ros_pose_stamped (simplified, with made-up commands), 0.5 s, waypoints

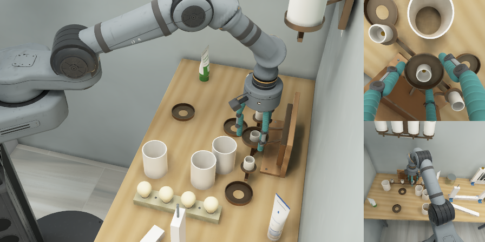R 646 -194 85, -1 0 -100, -77 64 0, 77. Camera 120 -940 1010, 26 67 -70, 93 -37 0
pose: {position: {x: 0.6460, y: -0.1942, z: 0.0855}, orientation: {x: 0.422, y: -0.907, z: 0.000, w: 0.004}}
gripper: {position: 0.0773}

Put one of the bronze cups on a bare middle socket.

pose: {position: {x: 0.6460, y: -0.1942, z: 0.0775}, orientation: {x: 0.423, y: -0.906, z: -0.002, w: 0.006}}
gripper: {position: 0.0905}
